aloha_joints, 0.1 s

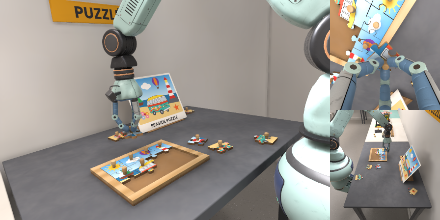R joints -4 29 102 0 43 20, 484 31 94, -1 0 -100, 96 -27 -1, 8, tips 0 -11 146, 11 6 146, -10 6 146. Torso joints 287. Base. Camera 52 515 292, 51 -83 -23, -86 -51 -8
[-0.062, 0.497, 1.782, -0.008, 0.747, 0.344, 0.05, 0.000, -0.011, 0.146, 0.011, 0.006, 0.146, -0.010, 0.006, 0.146, 0.287, 0.000, 0.000, 0.000]

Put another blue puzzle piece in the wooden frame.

[-0.070, 0.469, 1.838, -0.015, 0.721, 0.042, 0.00, 0.000, -0.003, 0.143, 0.001, 0.001, 0.141, 0.000, 0.000, 0.141, 0.287, 0.000, 0.000, 0.000]
